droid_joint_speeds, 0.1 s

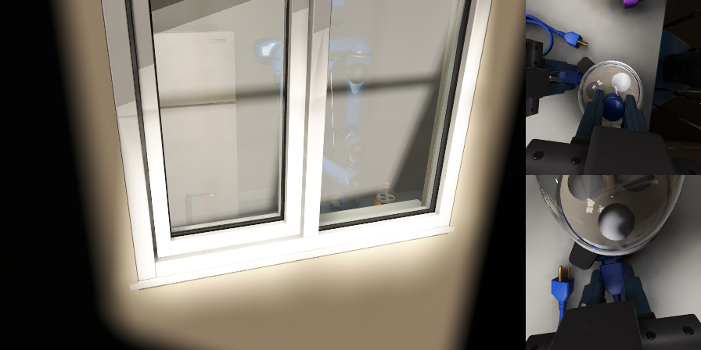R joints -28 18 55 15 -93 -144, 372 7 33, -42 7 -91, 17 99 0, 26. L joints -27 -17 115 17 -92 -72, 287 36 137, -5 -30 -95, -98 18 0, 26. Torso joints 816. Base. Camera 2072 -1176 1094, -85 36 -39, 39 92 0

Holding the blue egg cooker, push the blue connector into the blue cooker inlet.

[0.01, 0.04, -0.07, 0.04, -0.01, -0.01, 1.00, 0.01, 0.02, -0.05, 0.01, 0.02, -0.01, 1.00, -0.002, 0.000, 0.000, 0.00]
